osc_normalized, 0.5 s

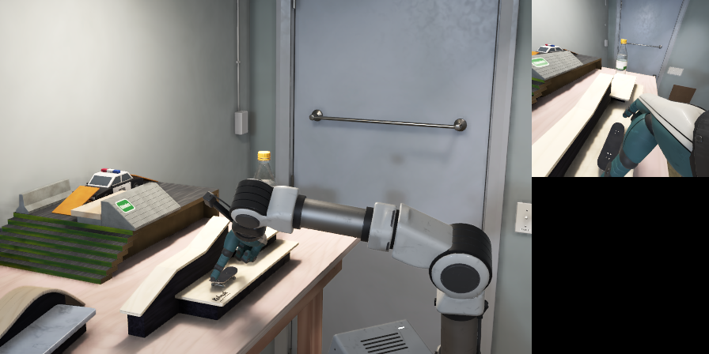R 663 141 84, 45 12 -89, 29 -96 2, 72, tips 15 -13 123, 15 104 124, 6 44 74, -10 40 66. Camera -313 1152 607, 64 -74 -23, -76 -65 0

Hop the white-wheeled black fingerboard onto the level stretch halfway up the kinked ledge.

[0.048, 0.013, -0.094, 0.000, 0.000, 0.000, -0.50, 0.000, 0.000, 0.000, 0.000, 0.000, 0.000, 0.000, 0.000, 0.000, 0.000, 0.000, 0.000]
